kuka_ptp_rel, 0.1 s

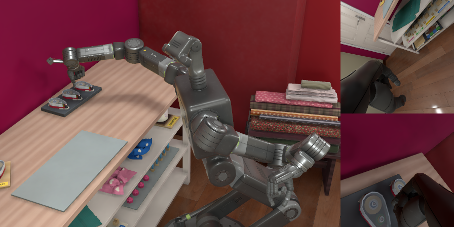R joints 116 54 -113 58 67 -92 98, 565 -593 900, 0 0 -100, -10 -100 0, 0, tips 21 44 80, 17 48 125, 6 44 74, -10 40 67, -22 38 59. L joints -51 -6 130 117 118 -110 -85, -121 464 921, 10 40 -91, -97 26 0, 12, tips 15 -27 124, 16 -65 126, 7 -44 74, -10 -40 66, -21 -39 59. Torso joints 182. Base. Camera 401 1533 1941, -13 -85 -51, -99 16 -1

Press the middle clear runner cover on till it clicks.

R: PTP_REL {A1 -0.19, A2 -0.20, A3 0.23, A4 0.40, A5 -0.08, A6 0.11, A7 0.06}
